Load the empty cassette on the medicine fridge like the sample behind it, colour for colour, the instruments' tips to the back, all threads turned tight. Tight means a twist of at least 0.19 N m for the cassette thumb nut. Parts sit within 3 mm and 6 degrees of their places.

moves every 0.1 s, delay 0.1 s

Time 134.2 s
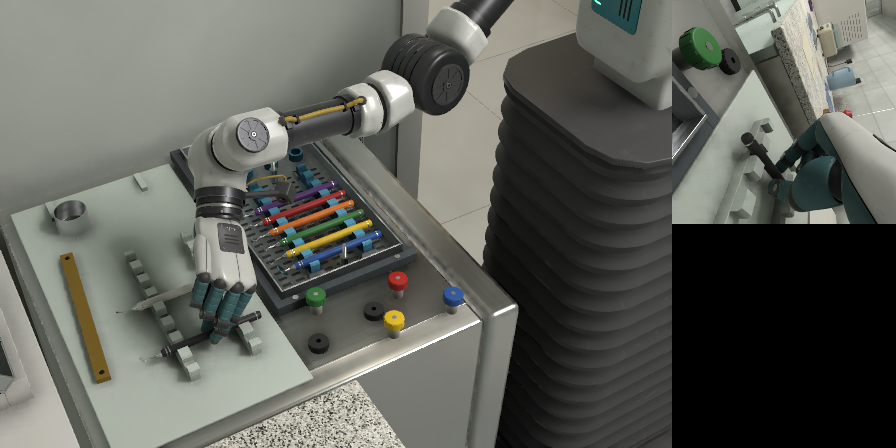C542 R457719444463585462548482414000t515536625i516558626m507544574r490540566l478539560e528675522

Rm500500497r500500497l501500497
Rm500500497r500500497
Rm500500497l500500498
R501497500
R501490500m500500497r500501498l500501498
R502482501
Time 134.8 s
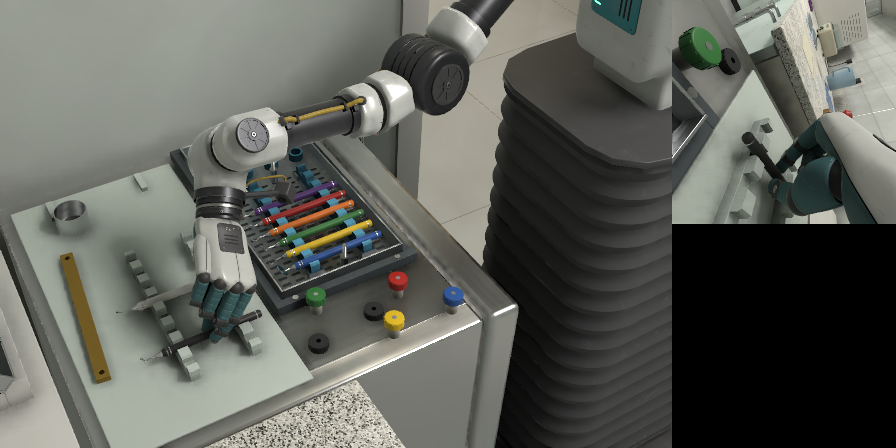C542 R457718444463585462548482414000t515536625i516558626m507544568r490540561l479539555e528675522

R504475503
R506473507
R511478517499499499500
R518488530
R523496542498498499500
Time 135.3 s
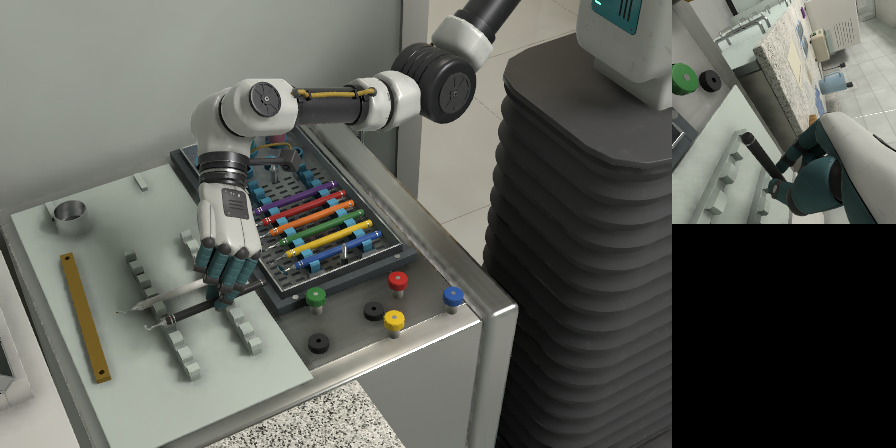C542 R461708451464585461548481414000t515536625i516558626m507544567r490541560l479540554e533683525

R528498549498497499500
R530499552498496498500
R530499553498496498500
R530500553498497498500
R529500550498497498500
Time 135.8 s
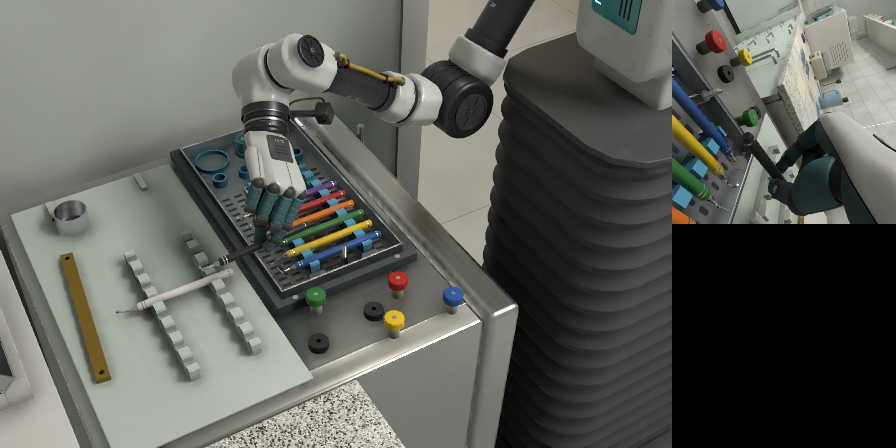C542 R475707478468584456552476418000t515536625i516558626m507544567r490541560l479540554e543701546

R526500543498497498500
R521500536498497499500
R515499525499498499500
R511499517
R506499508
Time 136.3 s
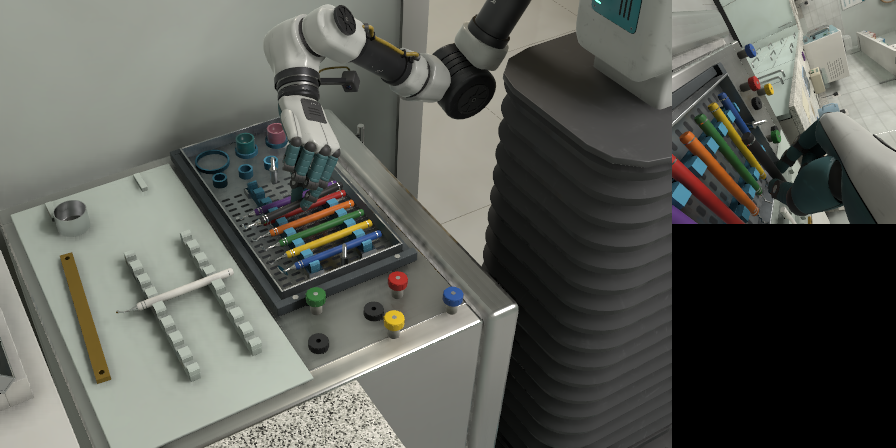C542 R485708495471583452555474420000t515536625i516558626m507544567r490541560l479540554e546707568

hold
hold
hold
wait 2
B500496496
B500487484
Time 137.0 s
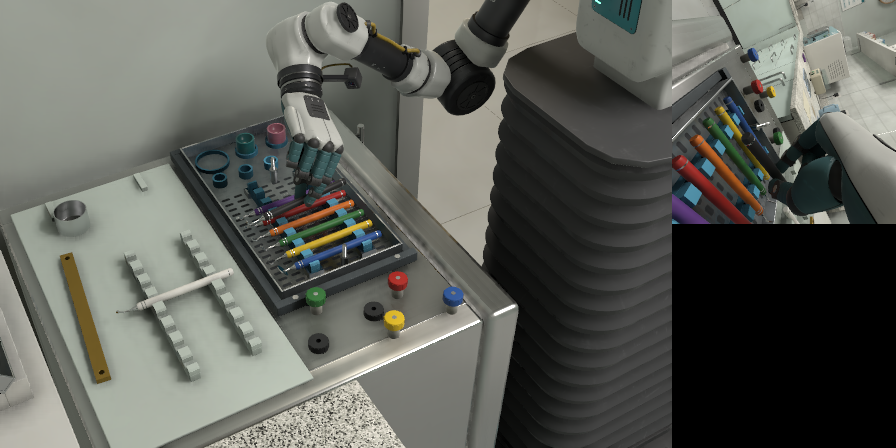C542 R485708496471583453554473420000t515536625i516558626m507544567r490541560l479540554e546707570

B499477471
R500499504499500500500 B499474467
B500479474
B500491488
hold
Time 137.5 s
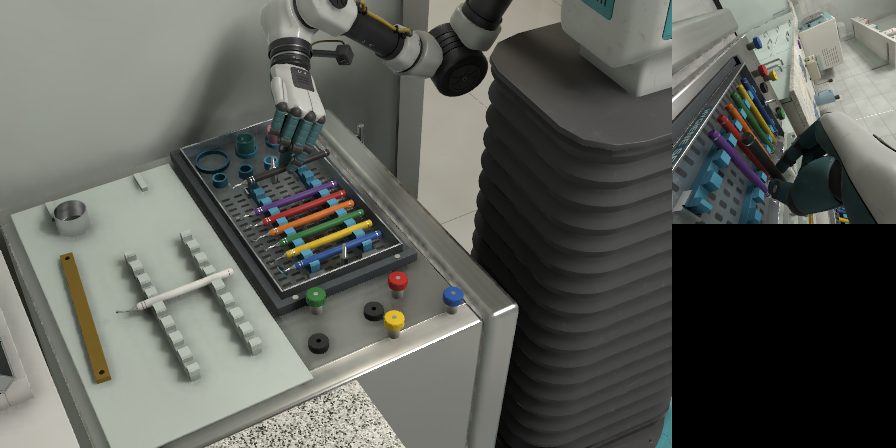C542 R477708519467583454547472416000t515536625i516558625m507544567r490541560l479540554e545707584

hold
hold
hold
hold
hold
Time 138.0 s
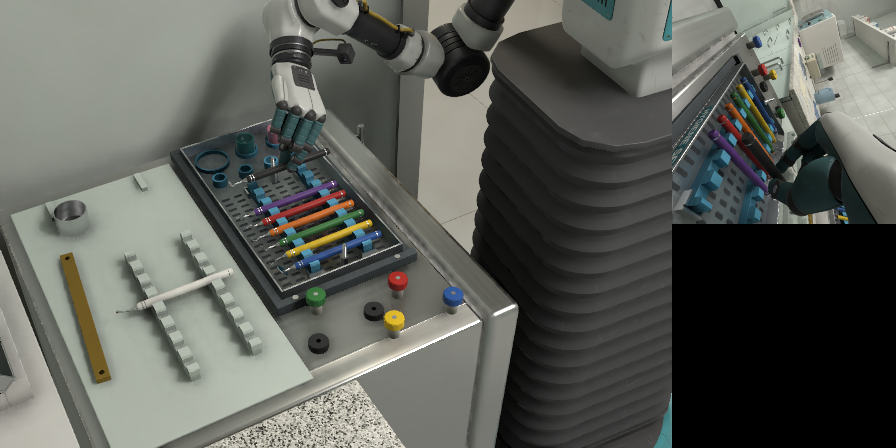C542 R478708516467583455547473416000t515536625i516558625m507544567r490541560l479540554e546707584

hold
hold
hold
R501507499
R501515500
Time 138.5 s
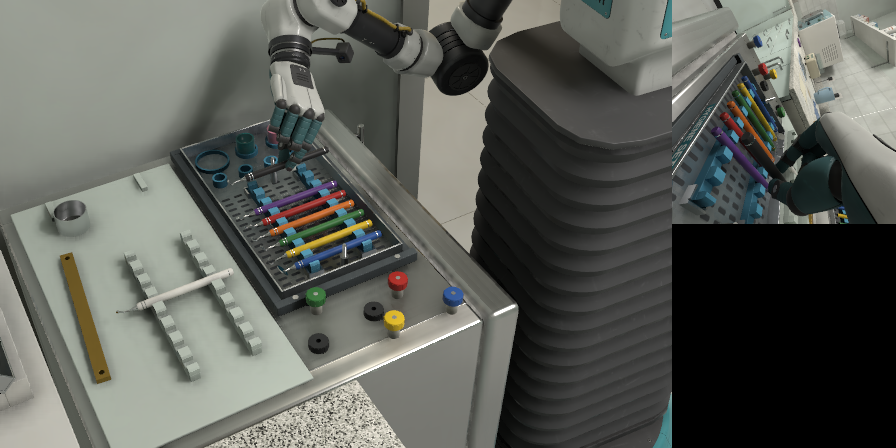C542 R478708516467583455547473416000t515536625i516558625m507544567r490541560l479540554e546707584

R501518499
R501514499
R501509499
hold
hold
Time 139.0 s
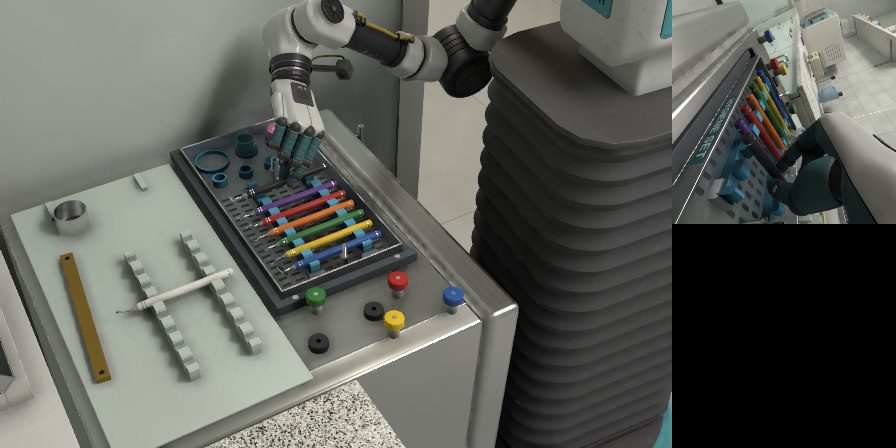C542 R478716516467583455547473416000t515536625i516558625m507544567r490541560l479540554e549708584

hold
R502499500
R502500500
R501502500
R501505499
R501506499
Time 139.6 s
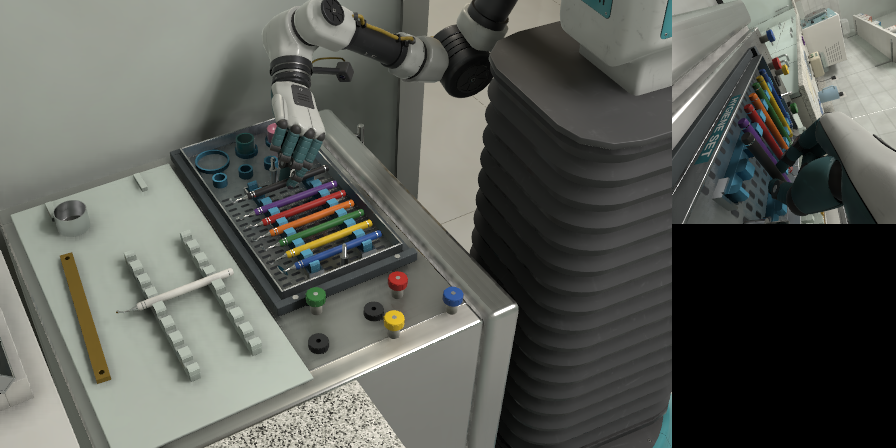C542 R478717516467583455547473416000t515536625i516558625m507544567r490541560l479540554e549708584

R501505499
R501502500
hold
hold
hold
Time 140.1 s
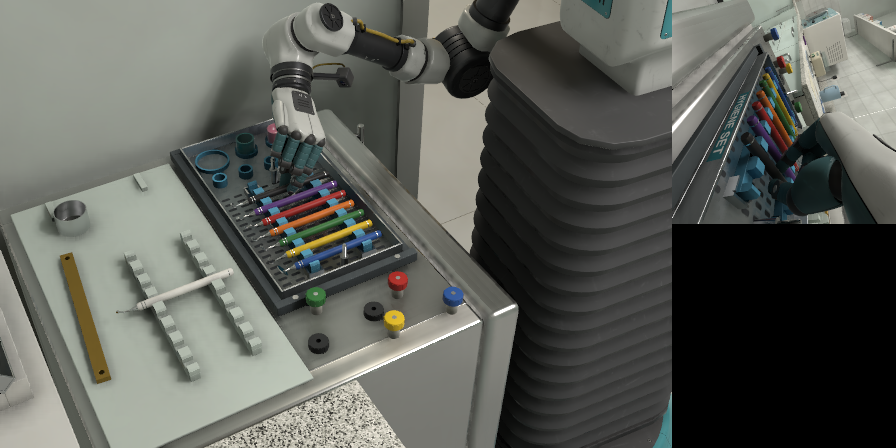C542 R478719516467583455547473416000t515536625i516557625m507544567r490541560l479540554e550708584

Rt501503499i500497499
Rt499500500i500499500
Rt500498500i500502500
Rt500497500i500503500
Rt500498500
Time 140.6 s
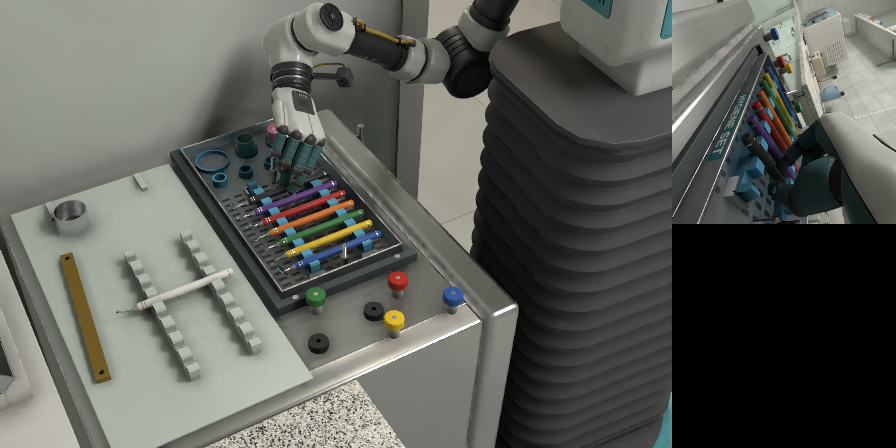C542 R478719516467583455547473416003t515533625i516559626m507544567r490541560l479540554e550708584

Rm500500502r500500501l500500501
Rm500499503r500500502l500499502
Rm500499505l500499504
R501497500t500501500m499500505r500500502l501499504
R501494500m499499503r500500502
R501488499m500500502r500500502
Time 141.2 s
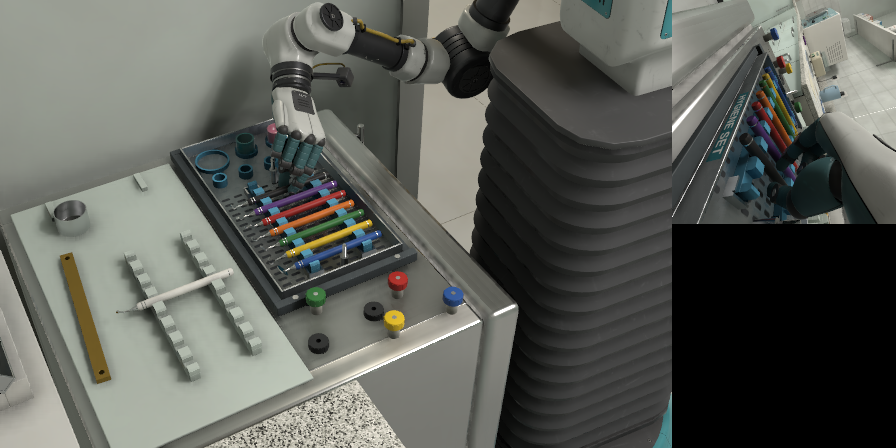C542 R478719517467583455547473416005t515532625i516561626m506543572r490541562l479539558e549708584

R501482499r500500502l500500501
R499478497m500501501r500500502
R496476492r500500502
R490480481501500500500
R483489468502500501500
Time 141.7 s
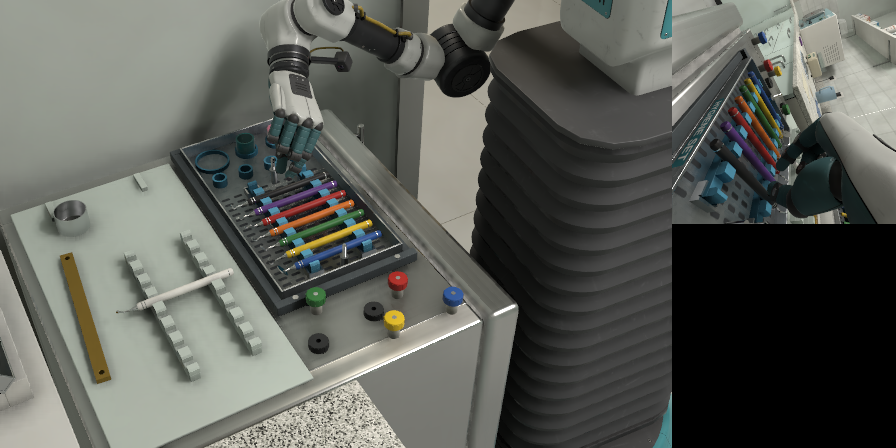C542 R477709514467583455547473416004t515533625i516561626m506544574r490541565l479539560e544706578

R477496456502500501500
R473498450502500501500
R471498449503500502500
R470498448503500502500
R471497449503501502500
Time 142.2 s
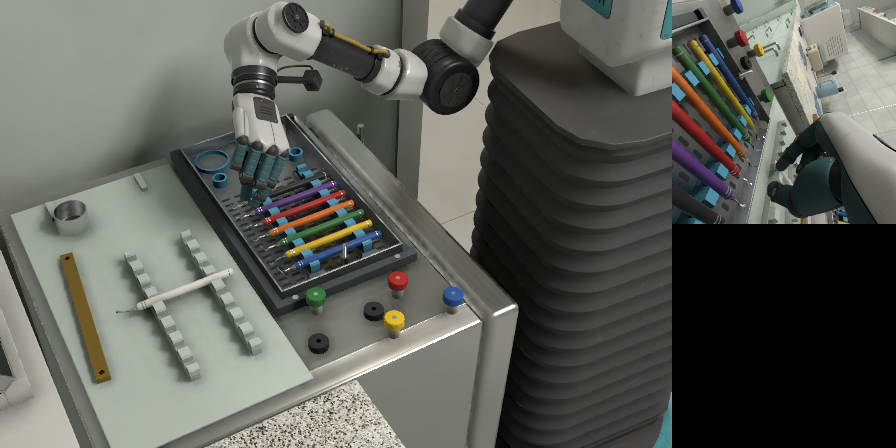C542 R463708490466584458548477415004t515533625i516561626m506544574r490541566l479539560e534694551

R473497452502501502500
R475498456502501502500
R478500461502500502500
R483502470
R491507484501501501500
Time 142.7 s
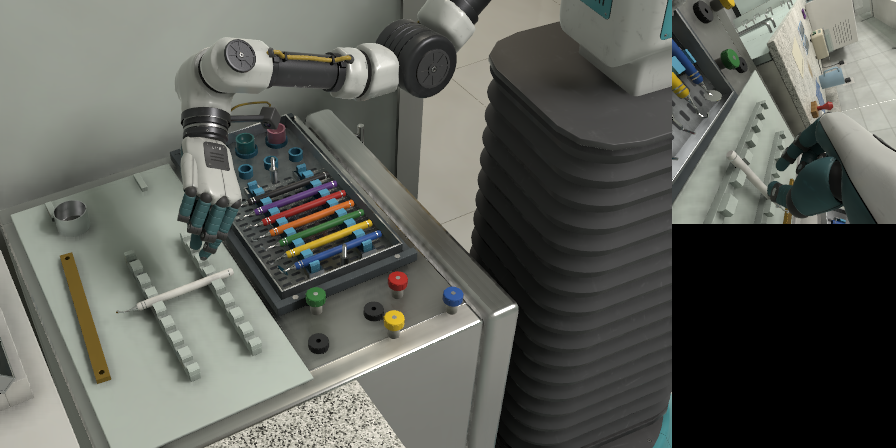C542 R449708467465585462548482414004t515533625i516561626m506544574r490541566l479539560e522673537

R497510495
hold
hold
hold
hold
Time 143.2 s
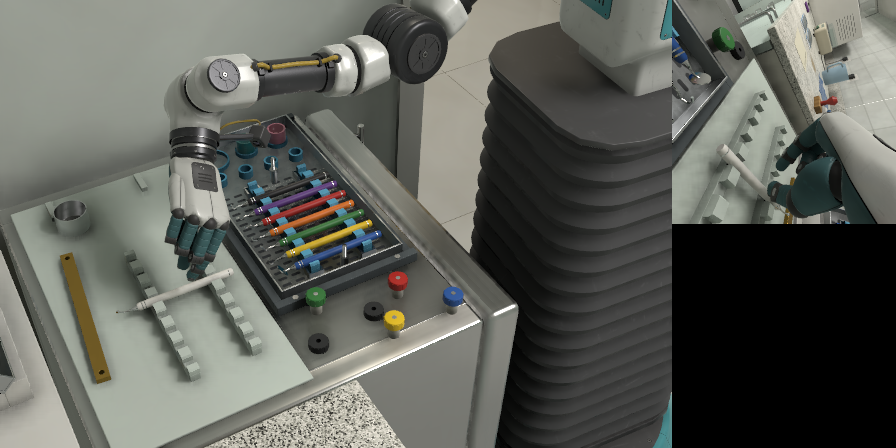C542 R448711464464585463548483414004t515533625i516561626m506544574r490541566l479539560e522671537

hold
R502499500
hold
R501499500
hold
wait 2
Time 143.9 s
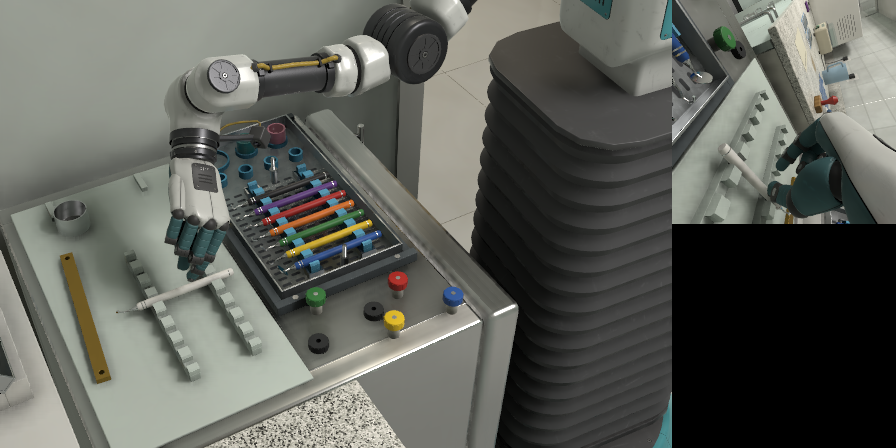C542 R447712464464585463548483414004t515533625i516561626m506544574r490541566l479539560e522671537

R503507501
R505515502
R505518501499500500500
R503515500
R502509500
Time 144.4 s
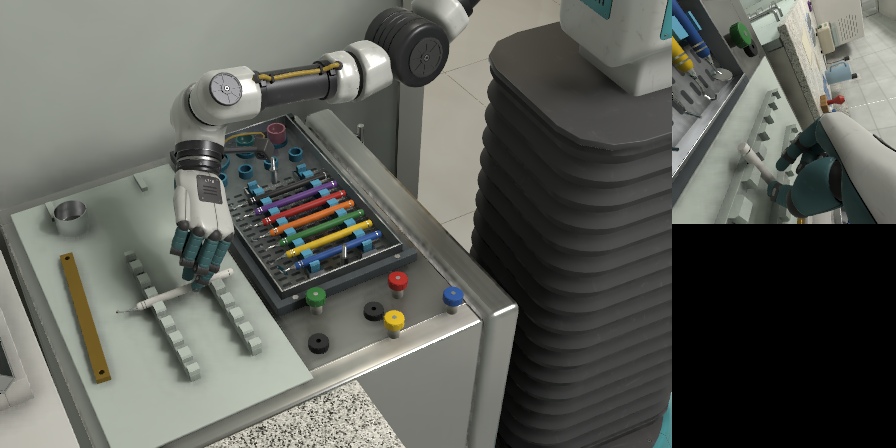C542 R448719465464585462548482414004t515533625i516561626m506544574r490541566l479539560e522673538

hold
hold
Rt500506500i500494500
hold
Rt500507500i500494500
Rt501505498i501495498
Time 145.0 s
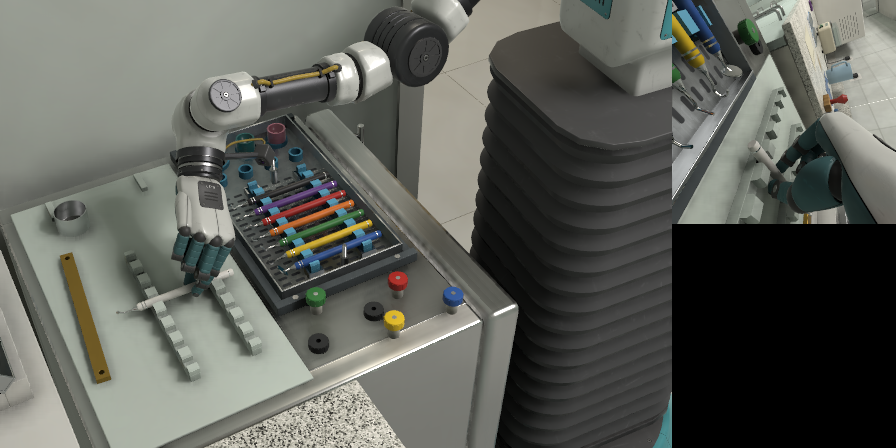C542 R448719465464585462548482414000t514536626i516558627m506544574r490541566l479539560e522673538

Rt501507497i501493497m500500497r500500497l500501498
Rt501507497l501500497
Rm500500497r500500497l501500497
Rm500500497r500500497l501500498
hold
R501497500m500500497r500501498l500501498
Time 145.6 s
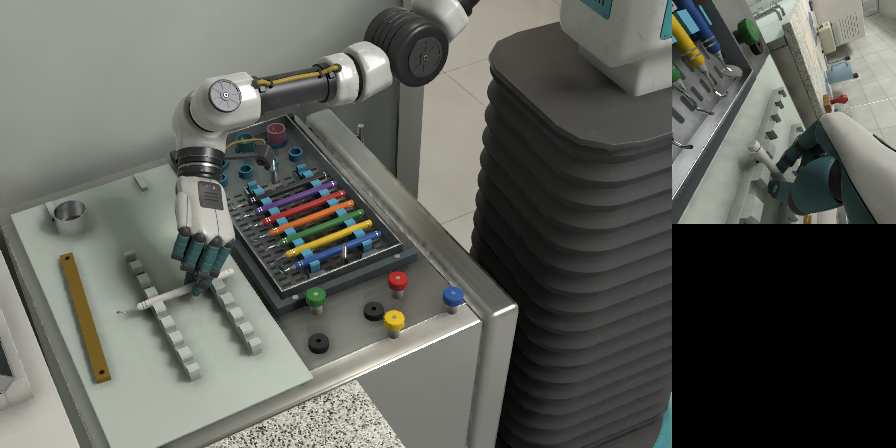C542 R448720465464585462548482414000t515536625i516558626m506544569r490541561l479539556e522673538

R501490500
R502482500
R503475502
R505473507
R510478518m500500499r499501499l500500499
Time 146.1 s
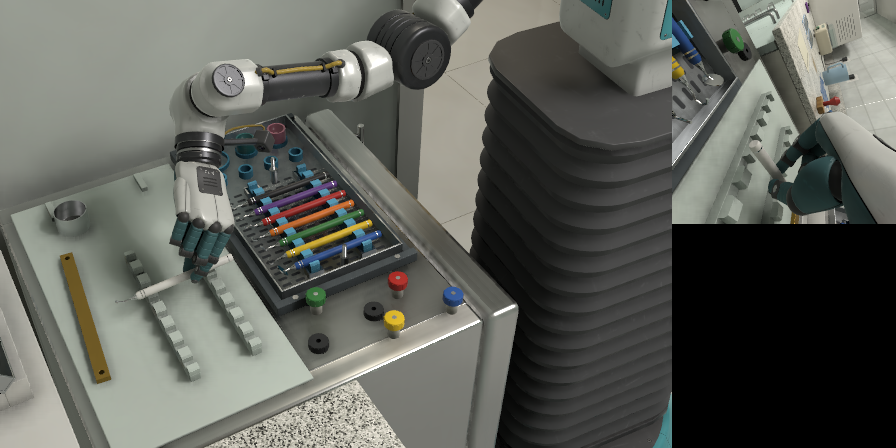C542 R449711466464585462548482414000t515536625i516558626m506544568r490541560l479540554e524675538

R517488531499500499500
R522495543498500499500
R526498549498500499500
R528499553498499499500
R529499554498499498500
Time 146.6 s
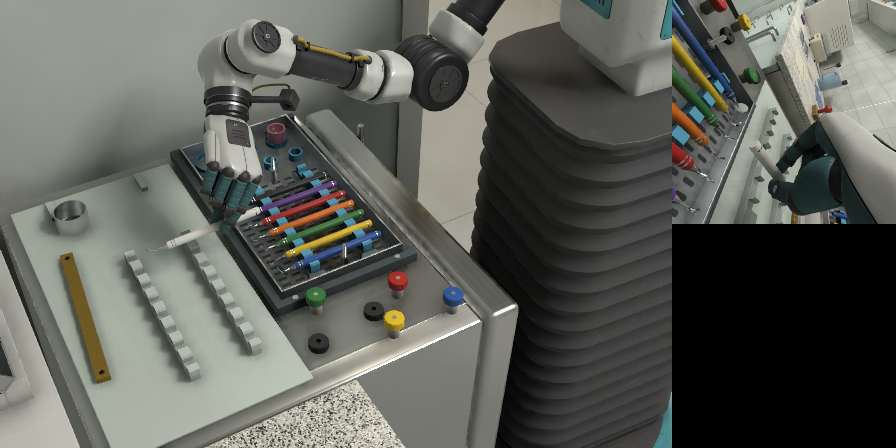C542 R460708489464584460547479414000t515536625i516558626m506544567r490542559l478540554e534694551

R528499553498499498500
R528500554498499498500
R527500552497499498500
R526501549
R521507539498500499500
